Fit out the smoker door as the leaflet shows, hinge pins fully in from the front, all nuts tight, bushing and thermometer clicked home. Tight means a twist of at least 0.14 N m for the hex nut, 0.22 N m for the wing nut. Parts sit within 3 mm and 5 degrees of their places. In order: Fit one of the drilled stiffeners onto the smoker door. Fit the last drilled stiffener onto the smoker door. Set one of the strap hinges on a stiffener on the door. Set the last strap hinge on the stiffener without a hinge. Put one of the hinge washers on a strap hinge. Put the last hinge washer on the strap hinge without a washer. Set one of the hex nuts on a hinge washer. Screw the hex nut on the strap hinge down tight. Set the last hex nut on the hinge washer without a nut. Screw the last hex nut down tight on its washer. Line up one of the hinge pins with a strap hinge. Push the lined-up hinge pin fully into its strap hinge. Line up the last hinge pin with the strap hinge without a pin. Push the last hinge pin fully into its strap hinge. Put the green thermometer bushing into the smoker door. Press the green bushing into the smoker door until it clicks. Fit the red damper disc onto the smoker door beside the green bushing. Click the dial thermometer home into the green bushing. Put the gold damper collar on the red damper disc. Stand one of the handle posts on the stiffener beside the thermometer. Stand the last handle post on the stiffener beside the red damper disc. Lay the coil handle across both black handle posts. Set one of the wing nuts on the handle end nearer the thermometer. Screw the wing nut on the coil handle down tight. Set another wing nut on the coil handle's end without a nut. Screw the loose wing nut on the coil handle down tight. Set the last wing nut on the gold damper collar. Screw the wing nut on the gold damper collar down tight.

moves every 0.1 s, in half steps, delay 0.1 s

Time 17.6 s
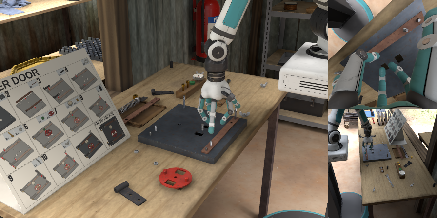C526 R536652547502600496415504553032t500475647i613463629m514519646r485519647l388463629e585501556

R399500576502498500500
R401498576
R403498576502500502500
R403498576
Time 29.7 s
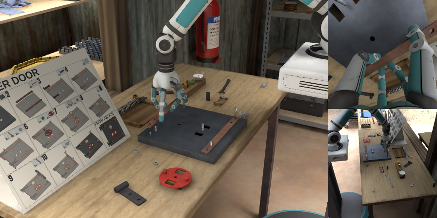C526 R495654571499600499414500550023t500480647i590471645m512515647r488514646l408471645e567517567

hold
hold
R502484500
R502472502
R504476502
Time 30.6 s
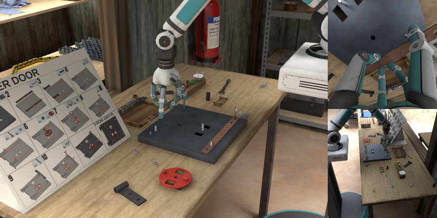C526 R495650571499600499414500550023t500480647i590471645m512515646r488514647l408471645e568516567

R502496496502500500500
hold
hold
hold
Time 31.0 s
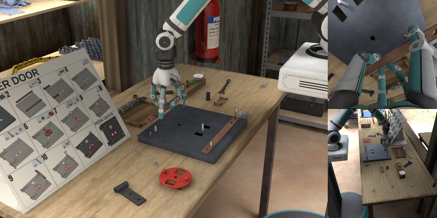C526 R495650570499600500414500550023t500480647i590471645m512515646r488515647l408471645e568516567

hold
hold
hold
R506498499502498502500
R508500497502496504500
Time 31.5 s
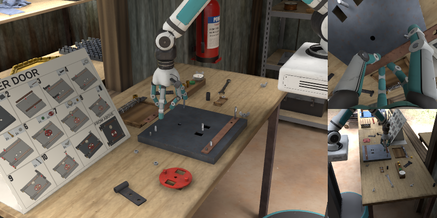C526 R495650570499600500414500550023t500480647i590471645m512515646r488515647l408471645e568516567

R508500497
R504502500t500525484r501483492
R502504500
R502504500
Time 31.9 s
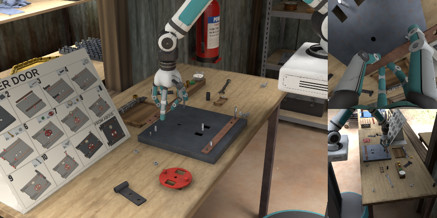C526 R496651570498600500413498549023t500480647i590471645m512515646r488515647l408471645e569515566

R504504500
R504506500
hold
hold
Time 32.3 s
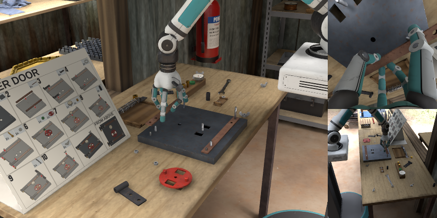C526 R496653570498600500413498549023t500480647i590471645m512515646r488515647l408471645e568516566

hold
R502504502
R502512502
R502516500r502483491
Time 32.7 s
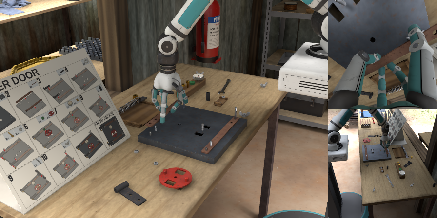C526 R496655570498600500413498549023t500480647i590471645m512515646r488515647l408471645e567517566

R502514500
R504514500
R502512500
R502508500
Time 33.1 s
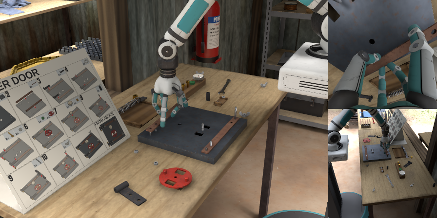C526 R496659570498600500413498549022t500480647i590471645m512515646r488515646l408471645e565519566

R502506500
R502506500
R502508500
R502506502
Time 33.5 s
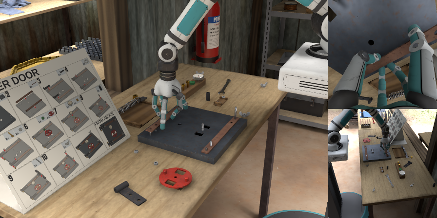C526 R495661570498600500413498549022t500480647i590471645m511515646r488515646l408471645e564521566

R502506502
R502504500
R502504500
R502502500
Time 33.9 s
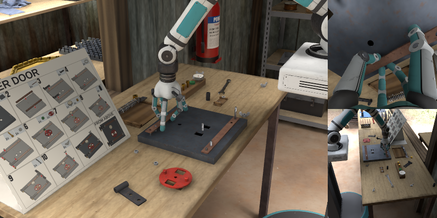C526 R495663570498600500413498549023t500480647i590471645m512515646r488515646l408471645e563522567

R504500500
R504498500
hold
hold
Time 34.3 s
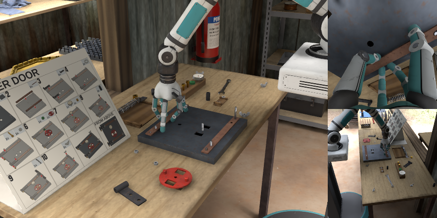C526 R495664570498600500413498549023t500480647i590471645m512515647r488515646l408471645e563522567

R502498500t500513493m498492496r502492496
R502498500500502502500t500501500m500499500r500499500
Rt500499500m501500500r499500500
R504498500500500500500m501500500r499500500
R504492500t500499499m501500499
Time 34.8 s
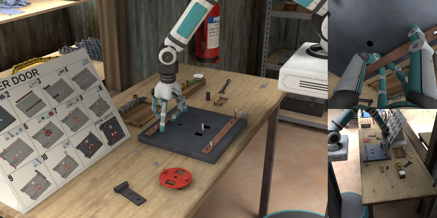C526 R495663570497600500413497550026t500479647i590471645m512517647r488517647l408471645e563522567

R502482502t500498500r499501500
R502472502t500497500i505498497m502503500r498503500l495498497
R504470500t500497500i513496492l488496492
R504480500i513496492r499503500l487496492
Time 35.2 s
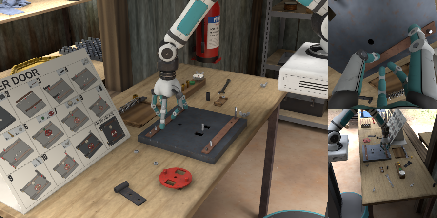C526 R495660570497600500413497549029t500477647i592470644m513518646r486517647l407470643e564520567

Ri514495490l487496491
Ri512496491l489496491
Ri509497492
Rm501501500
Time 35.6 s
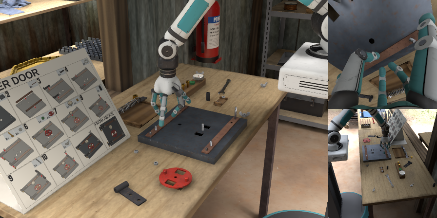C526 R495658570497600500413498549032t500475646i609465633m514519647r486520647l391465633e565519567

Rt500491504i498501502m506508503r494508503l501500501
Rt500469507i490503507m518525506r482525506l511504508
Rt500448503i482506511m530542503r469542503l520507513
Rt500448497i479507512m532545497r467545497l523507514
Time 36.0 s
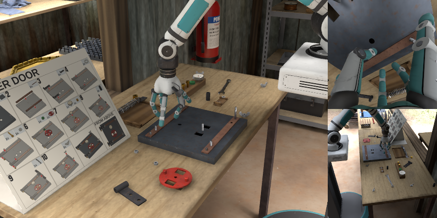C526 R495658570497600500413498549068t500457652i604466637m524533652r476533652l395466635e565519567

Rt500463494m523532494l516505509
Rt500482495
hold
hold
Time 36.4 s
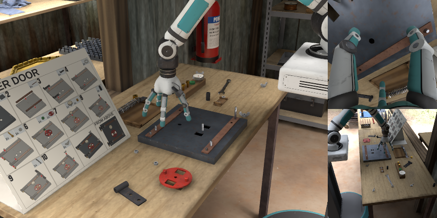C526 R495658570497600500413498549158t500411647i587472646m551571647r448571647l413472646e565519567

R501460510498520500500t500505499i498501500m500500499r500500499l503501500
R498428526498546500500t500510500i494502500m498496500r503497500l506502500
R493442558498566500500t500512500i492503500m496494500r505494500l508503500
R487478585498578500500t500510500i490503500m494492500r506492500l509503500
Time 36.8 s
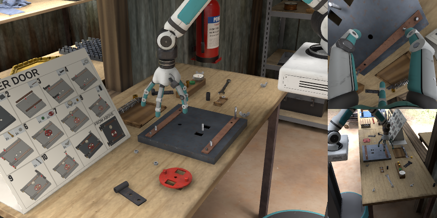C526 R495649574497600500426498568154t500418647i582474647m551570647r449570647l418473647e569515568

R481496601498584500500t500507500i490503500m494491500r506491500l510503500
R481498605498584498500t500505500i490503500m494492500r506491500l510503500
R483498605498584498500t500503500i490503500m494492500r506491500l510503500
R483498605500584500500t500504500i489503500m494492500r506492500l511504500
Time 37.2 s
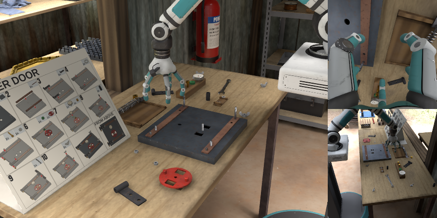C526 R490648595499600499480500598130t500427647i570477647m543559647r457559647l430477647e568518577

R483498605500584500500t500505500i489503500m494491500r506492500l511504500
R483498605500584500500t500507500i489503500m494491500r506491500l511504500
R481498605500586500500t500508500i489504500m493491500r506491500l510503500
R481498603500586500500t500508500i489504500m493491500r507491500l511503500
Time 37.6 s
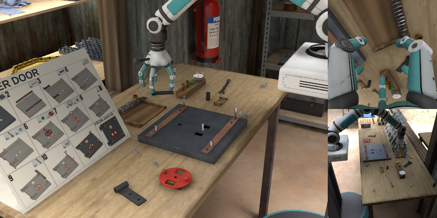C526 R486648618499600499543501590110t500434647i557481647m536549647r464549647l443482647e565525588

R481498603500584500500t500508500i489504500m493491500r507491500l511503500
R483500603500584500500t500508500i489504500m493491500r507491500l511504500
R486510591500584500500t500508500i495502500m497496500r503496500l505502500
R488524573502580500500t500509500i496501500m497495500r503495500l504502500
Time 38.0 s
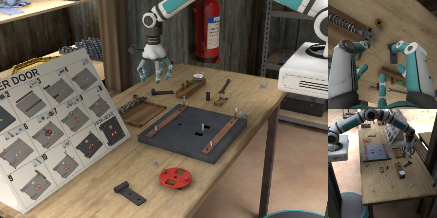C526 R481648641500600499588501547086t500444647i545486647m528539647r472539647l455485647e563536599

R494542544502562500500t500510500
R499552516502540500500t500502499i494502499m497495499r503495499l506502499
R502546500500518500500t500509498i485505496m490487496r509487496l515505496
R502532498t500503500i500500499m499500500r500500499l501500500
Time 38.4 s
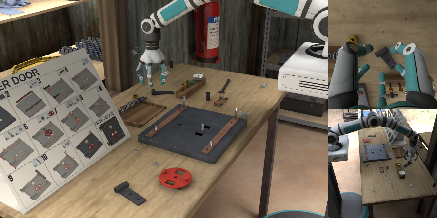C526 R480658648500600500600500508074t500452647i541487647m526535647r474535647l459487647e560549604

R504516500t500506499i496501499m497496499r503496499l504501499
R502504500t500500501i508498502m505506502r496506502l493497502
Rm503504501l495498501
hold
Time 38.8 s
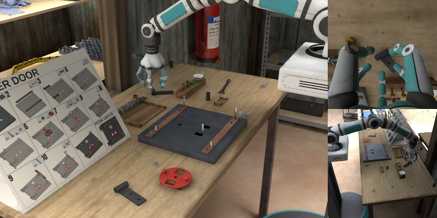C526 R479662648500600499600500508066t500457646i538488646m524532646r476532646l462488646e559552605

Ri502499500
R504498500
hold
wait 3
R504514500
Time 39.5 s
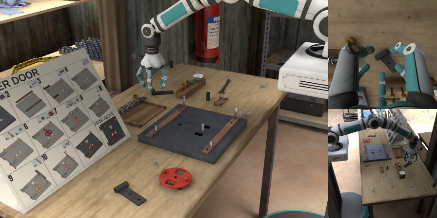C526 R480662648500600499600500508071t500456647i542487646m526535647r474535647l459486647e559552605

R506532503502500500500
R506534503
R502524502
R502516500
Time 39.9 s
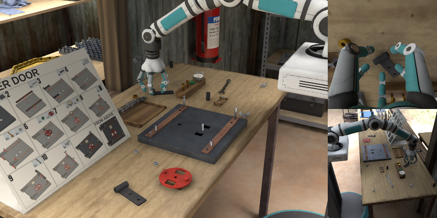C526 R480668649500600500600500508071t500456647i542487646m526535647r474535647l459486647e559555605

R504514500
hold
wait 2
Rt500504500i497501500m498497500r503497500l503501500
Rt500506500i496501500m497496500r504496500l505502500
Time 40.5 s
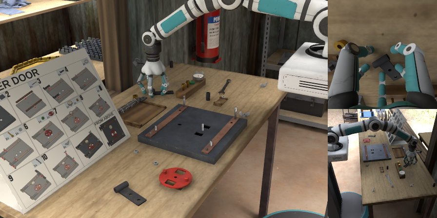C526 R480670649500600500600500508071t500456647i542487646m526535647r474535647l459486647e558557605

Ri496501500m497496500r504496500
Rt500505500i496501500m497496500r503495500l505502500
Rt500505500i496501500m497496500r503495500l505502500
Rt500505500i496501500m497496500r503495500l505502500
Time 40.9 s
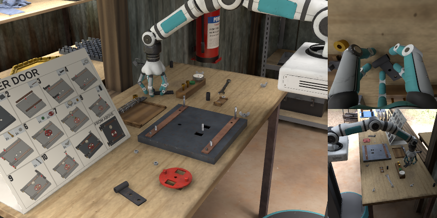C526 R480670649500600500600500508059t500463647i537488646m522530647r478530647l464488647e558557605

Rt500505500i496502500m497495500r504495500l505502500
Rt500505500i496502501m496495500r504495500l505501500
R502500500t500505500i496502500m496495499r505495499l505501500
Rt500505500i495501500m495495499r505495499l505501500
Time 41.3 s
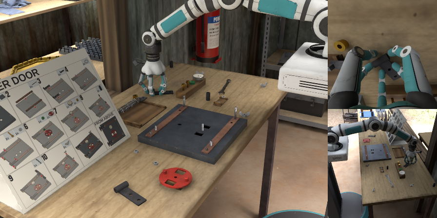C526 R480670649500600500600500508049t500469647i533490647m521526647r479526648l470490647e558557605

Rt500505500i494501500m495495499r506495499l505502500
Rt500505500i495501500m496498499r506495499l505502500
Rt500505500i499500500m497501499l500501500
Rt500500499r507495499
Rt500505498i492503497m492494497r507494497l508503497
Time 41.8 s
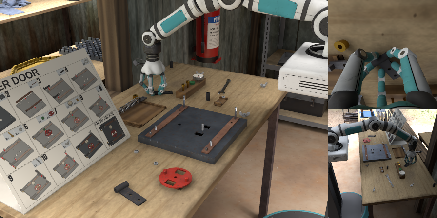C526 R480670649500600500600500508042t500475647i529491647m521524647r481523648l473491648e558557605

Rt500511494i482506492m486485492r513487491l518505491
Rt500518491i474508486m480479486r518480485l526508486
Rt500518491i473508486m479479486r520480485l526508485
Ri474505486m479486488r520485488
Rt500511494i473502486m478490489r521491489l526502486
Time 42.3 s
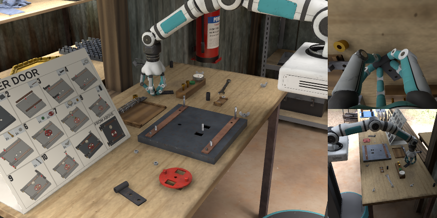C526 R480670649500600500600499508029t500481644i527496646m521515645r481513644l476496646e558558605

Ri474499487m477493490r522493490l526500487
Rm476493489r523493489l526499486
Ri473498486m475494489r524494489l527498486
R502492500
R502484500i472496486m473495489r526495489l527497486
R504476500t500509495i472495486m472496489r527496489l527496486
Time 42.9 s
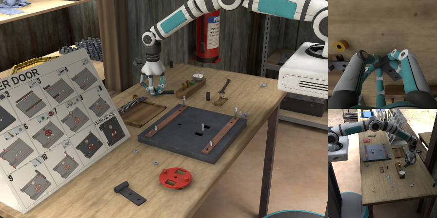C526 R480670649500600500600500508027t500483644i526496646m521514644r481512644l476496646e558557605

R504468500i472494486l528495485
R504456500m471497489r528497489l528494485
R502440500i471493485
R502446500
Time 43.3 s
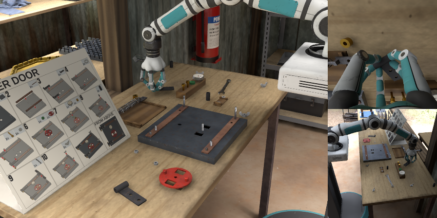C526 R480664649500600500600500508027t500483644i526496646m521514644r481512644l476496646e559552605

R502472500i471492485l529493485
hold
Rl529491484
hold
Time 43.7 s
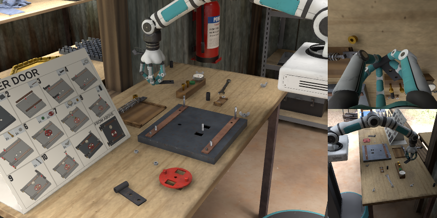C526 R480657649500600500600500508027t500482644i526496646m521513644r481512644l476496646e560548604

B499502500
B496509500
B492519500
B487529500
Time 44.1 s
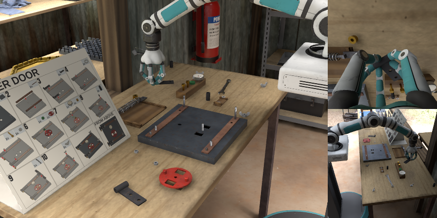C526 R480658648500600500600500508027t500482644i526496646m521513644r481511644l476495646e560548603

B483537501
B480543501
B479547501
B478549500
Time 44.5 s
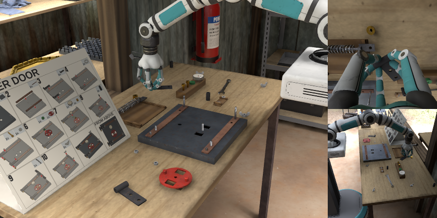C526 R478657630500600500600500508027t500482644i526496646m521513644r481511644l476495646e558548586

B478549500
B479547501
B481543501
R504496502 B484536501
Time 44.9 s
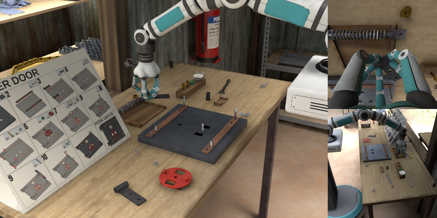C526 R475657607500600500600500508027t500482644i526496646m521513644r481511644l476495646e555548563

B487528500
B491519500
B496509500
hold
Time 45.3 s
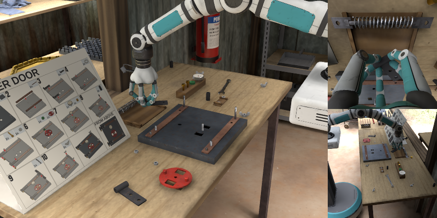C526 R473657593500600500600500508027t500482644i526496646m521513644r481511644l476495646e554549549

hold
hold
hold
hold
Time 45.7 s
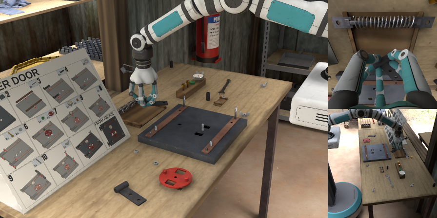C526 R473657593500600500600500508027t500482644i526496646m521513644r481511644l476495646e553548548

hold
hold
R504494452500476500500
R506490402500454500500
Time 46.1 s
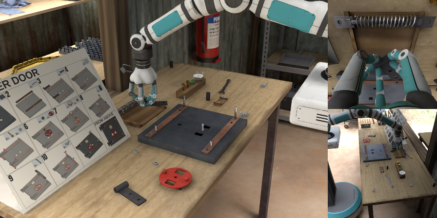C526 R473657592500600500600500508027t500482644i526496646m521513644r481511644l476495646e553548548

R506486380500444500500
R506488384500444500500
R506490386500444500500
R506490388498446498500
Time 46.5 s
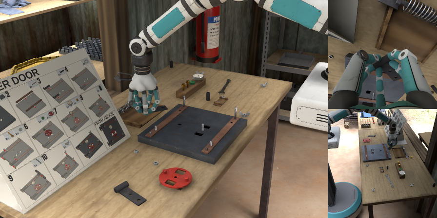C526 R474656569500600501589500545027t500482644i526496646m521513644r481511644l476495646e554536537

R505488392498448498500
R505490398498452500500
R505492418500460500500
R505494440500470500500
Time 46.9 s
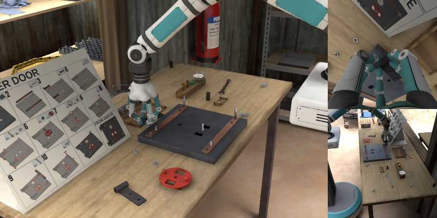C526 R474654546500600500565500576027t500482644i526496646m521513644r481511644l476495646e554529526

R503498462498482500500
R504504478498490500500
R503504490
R502500498500498500500
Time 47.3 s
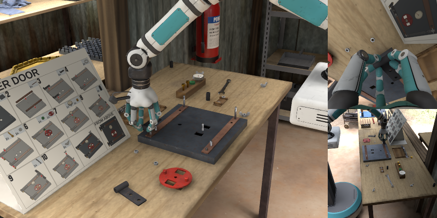C526 R475654536500600500552500585027t500482644i526496646m521513644r481511644l476495646e554528521

hold
hold
R504496500
hold
hold
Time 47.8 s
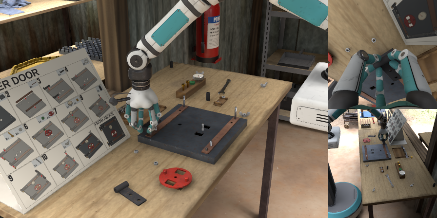C526 R475655535500600500551500586027t500482644i526496646m521513644r481511644l476495646e554528521

hold
R504496496500498500500
R506498495
R506502495500498500500
R504508498
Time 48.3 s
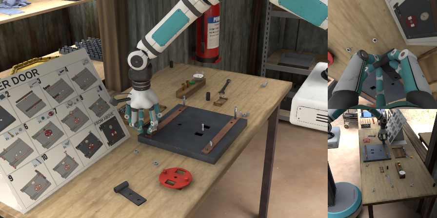C526 R475655535500600500550500586027t500482644i526496646m521513644r481511644l476495646e554528521

R504510500
R502508500
R502504500
R504504500
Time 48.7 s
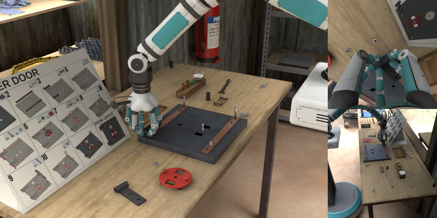C526 R475658534500600500550500587027t500482644i526496646m521513644r481511644l476495646e553529521

R504504502
R504504502
R502506500
R502506500
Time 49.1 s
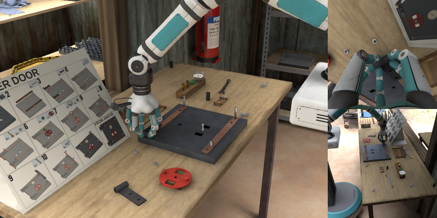C526 R476659535500600500550500587027t500482644i526496646m521513644r481511644l476495646e552530521

R502504500t499509495m471498489l530492483
R502504500
R504504500
R504502500
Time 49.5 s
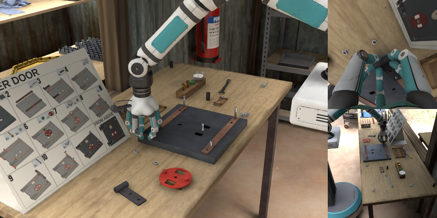C526 R475661534500600500550500587028t500482644i526496646m521513644r481511644l476495646e552531521

R504504500
R502504500
hold
R504498500
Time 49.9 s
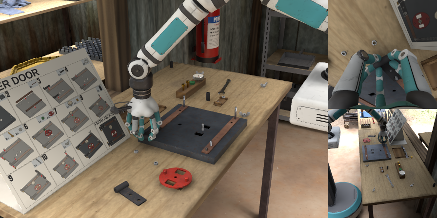C526 R475662534500600500550500587028t500482644i526496646m521513644r481511644l476495646e551532521

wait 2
Rt500505498i484497493m486496495r513496495l516498493
Rt500499500i499500500m500499500r500499500l501500500
Ri501500500m500501500r500501500l499500500
Rm501501500r499501500
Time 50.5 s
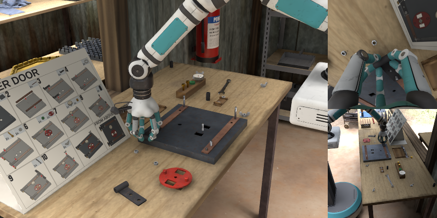C526 R476662534500600500550500587029t500480645i528496646m521513644r481511644l475495646e551532521

Rt500500499m501502500r499502500
Rt500499499i500499499m501502500l500499499
Rt500494500i503498499m502505500r497505500l496497499
R502494500t500487502i508494500m502511502r497511502l492494500
R502478500500498502500t500484502i512491500m503515502r497515502l488492500
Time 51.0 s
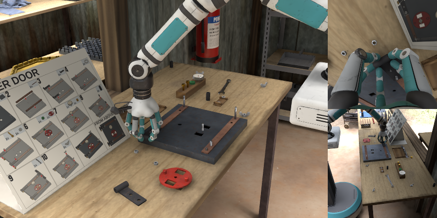C526 R476662534500600500550500587035t500476644i531494646m523516644r479515644l472494646e551532521

R502462500500490502500t500485502i512493501m503516502r496516502l488494501
R501458494500460500500t500488501i509495500m504513501r496513501l491496500
R501464484500428500500i504498500m502508500r497509500
R496476472500412500500i500499500m500503500
